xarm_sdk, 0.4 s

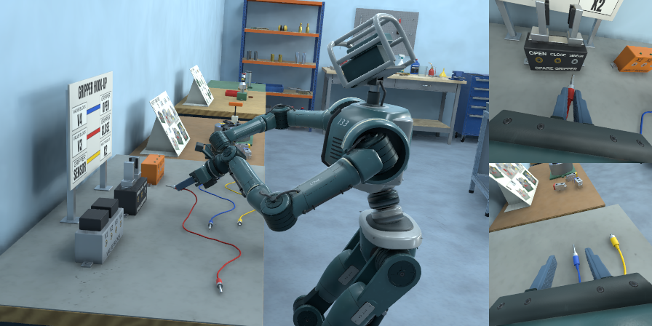R 511 -424 62, 2 -82 -57, -100 -2 0, 55. L 606 1 81, 79 -23 -57, -28 -96 0, 12. Base. Camera 387 1661 608, 1 -97 -25, -100 -3 7
right.set_servo_cartesian([511.5, -424.3, 61.8, 179.6, -55.3, -88.3])
right.set_gripper_position(424)
left.set_servo_cartesian([606.1, 1.4, 80.6, 179.9, -55.4, -15.9])
left.set_gripper_position(91)
base.move(0.0, 0.0, 0.0)

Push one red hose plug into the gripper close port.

right.set_servo_cartesian([511.6, -424.2, 61.6, 179.5, -55.3, -88.3])
left.set_servo_cartesian([639.4, 10.9, 60.9, 179.9, -55.1, -2.3])
left.set_gripper_position(0)
base.move(-0.2, 0.0, 0.0)
